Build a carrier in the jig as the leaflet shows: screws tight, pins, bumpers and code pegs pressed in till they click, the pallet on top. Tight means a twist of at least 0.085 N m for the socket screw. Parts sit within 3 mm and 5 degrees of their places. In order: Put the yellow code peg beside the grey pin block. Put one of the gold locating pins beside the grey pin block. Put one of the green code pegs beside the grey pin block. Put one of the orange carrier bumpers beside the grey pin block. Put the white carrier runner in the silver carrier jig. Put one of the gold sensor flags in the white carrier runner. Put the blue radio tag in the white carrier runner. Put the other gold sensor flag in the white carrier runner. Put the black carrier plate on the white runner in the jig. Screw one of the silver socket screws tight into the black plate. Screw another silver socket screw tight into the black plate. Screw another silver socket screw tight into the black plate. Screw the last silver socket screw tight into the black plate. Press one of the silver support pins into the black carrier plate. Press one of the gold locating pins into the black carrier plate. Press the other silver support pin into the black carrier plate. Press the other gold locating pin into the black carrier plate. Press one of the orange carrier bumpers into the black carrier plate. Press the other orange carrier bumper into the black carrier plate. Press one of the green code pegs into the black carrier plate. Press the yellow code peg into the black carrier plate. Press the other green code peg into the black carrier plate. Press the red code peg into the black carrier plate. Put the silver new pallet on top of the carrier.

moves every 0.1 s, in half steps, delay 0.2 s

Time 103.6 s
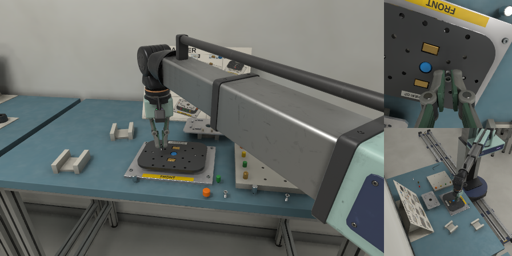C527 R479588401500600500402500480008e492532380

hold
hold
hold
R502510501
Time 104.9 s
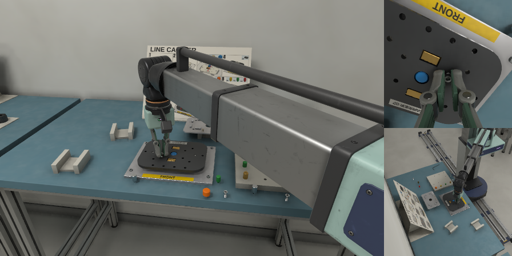C527 R479595400500600500406500466008e492538378

R500506500500592500500
R500506500500630500500
R500506500500642500500
R500506500500646500500
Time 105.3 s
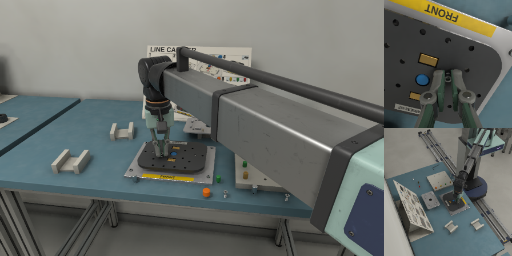C527 R479595400500600500403500477008e492538378

R500506500500648500500
R500506500500648500500
R500506500500648500500
R500506500500646500500
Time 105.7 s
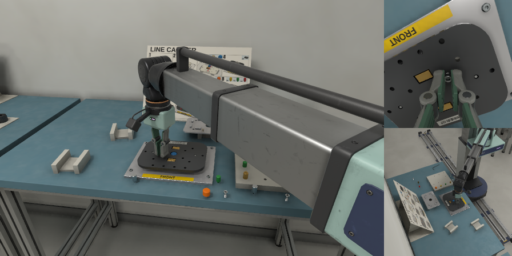C527 R479595400500600500422500563008e492538378

R503504499500646500500
R503504499500646500500
R503504499500646500500
R501504498498648499500
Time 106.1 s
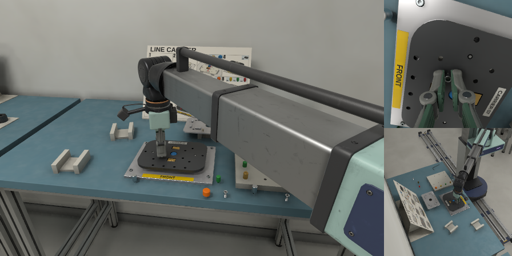C527 R479595400500600500484500599008e492538378

R501504498498648499500
R501504498498648499500
R501504498500646500500
R501504498500646500500
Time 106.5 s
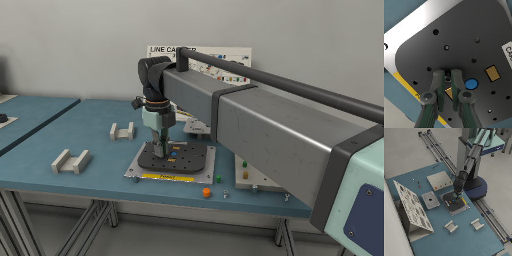C527 R479595400500600500571500571008e492538378

R501504498500646500500
R501504498500648500500
R501504498500648500500
R501504498500646500500
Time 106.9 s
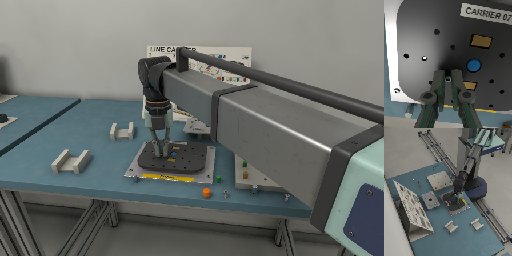C527 R479595400500600500600500495008e492538378

R501504498500646500500
R499504497500646500500
R499504497500648500500
R499504497500648500500
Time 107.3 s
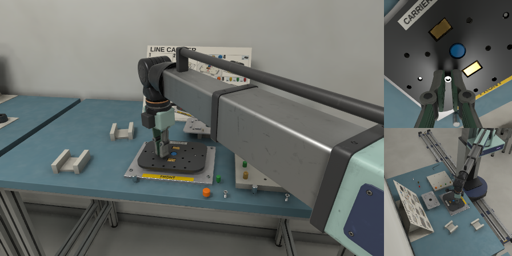C527 R479595400500600500563500423008e492538378

R499504497500648500500
R498504499500646500500
R498504499500638500500
R500504500500600500500
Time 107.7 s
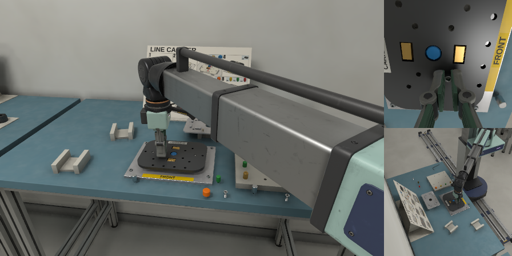C527 R479595400500600500485500401008e492538378

R500504500500556500500
hold
hold
hold
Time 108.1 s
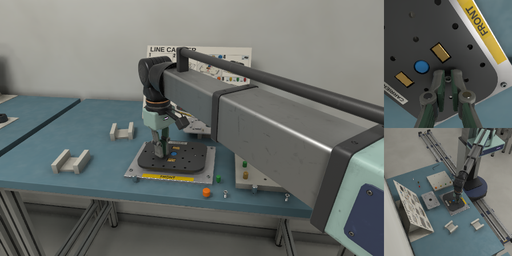C527 R479595400500600500430500429008e492538379

hold
R500504500500498500515
R500504500500496500509
R500506500500494500500
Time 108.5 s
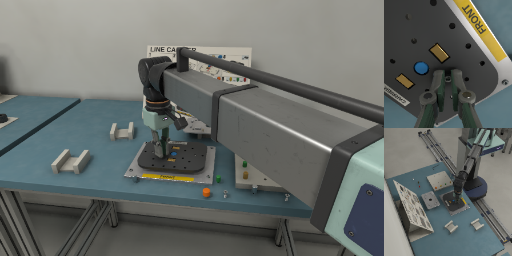C527 R479595400500600500428500431008e492538379

R500504500500486500500
R499504502500450500500
R499502502500408500500
R500500500500374500500
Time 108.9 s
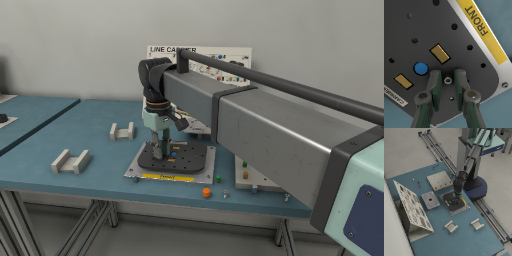C527 R479596400500600500432500427017e492539379

R500500500500360500500
R500500500500356500500
R500500500500356500500
R500500500500356500500
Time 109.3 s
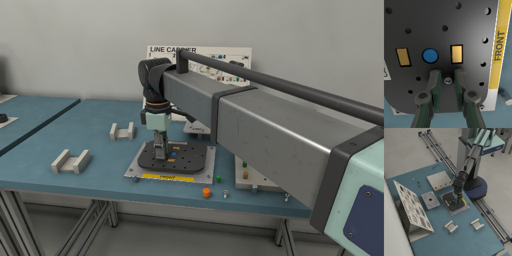C527 R479596400500600500494500400017e492539379

R500500500500356500500
R500500500500356500500
R500500500500356500500
R500500500500354500500
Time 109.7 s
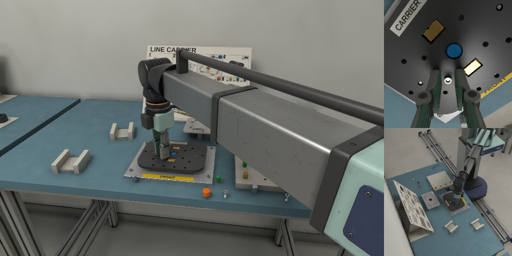C527 R479596400500600500569500428017e492539378

R500500500498354499500
R500500500498354499500
R500500500498356499500
R500500500500356500500
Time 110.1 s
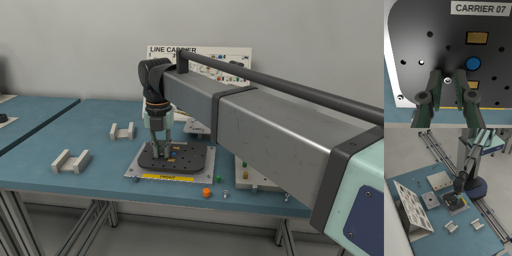C527 R479596400500600500600500493017e492539378

R500500500500356500500
R500500500500356500500
R500500500500356500500
R500500500500356500500
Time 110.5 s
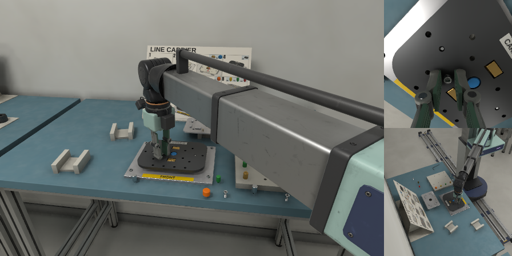C527 R479596400500600500565500576017e492539378

R500500500500354500500
R500500500500354500500
R500500500500356500500
R500500500500356500500
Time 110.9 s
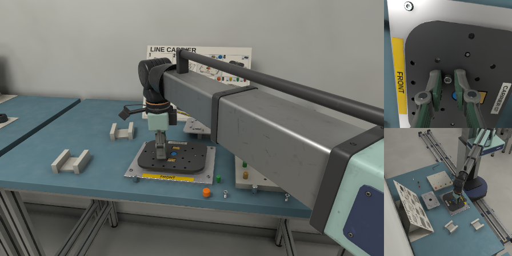C527 R479596400500600500487500599017e492539378

R500500500500356500500
R500500500500356500500
R500500500500356500500
R500500500500354500500
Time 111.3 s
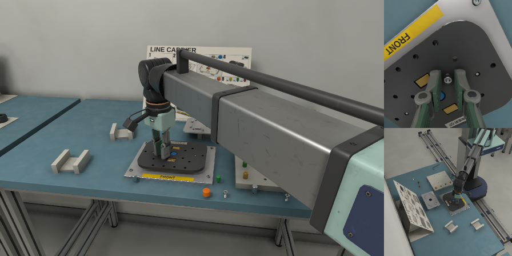C527 R479596400500600500418500558017e492539378

R500500500500362500483
R500500500500402500500
R500500500500458500500
R500500500500530500500
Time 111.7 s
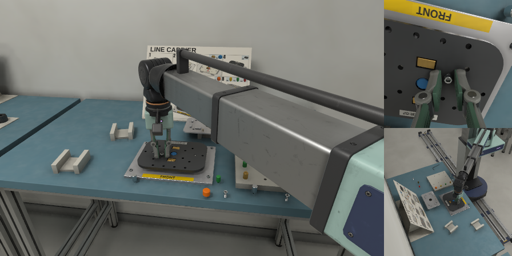C527 R479596400500600500402500480017e492539378

R500500500500588500500
R500500500500626500500
R500500500500640500500
R500500500500644500500
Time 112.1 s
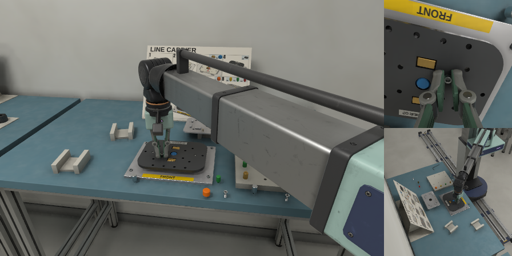C527 R479596400500600500400500497009e492539378

R500500500500646500500
R500500500500646500500
R500500500500646500500
R500500500500644500500
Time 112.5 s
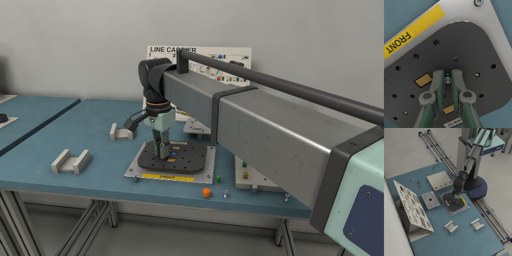C527 R479596400500600500423500564009e492539378

R500500500500644500500
R500500500500646500500
R500500500500646500500
R500500500500646500500
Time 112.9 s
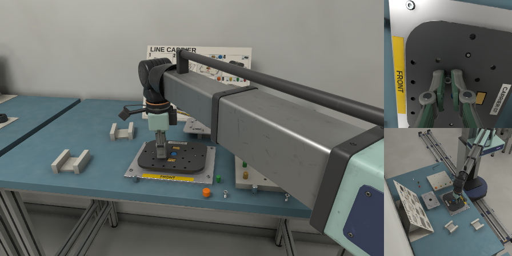C527 R479596400500600500506500600009e492539378

R500500500500644500500
R500500500500644500500
R500500500500646500500
R500500500500646500500
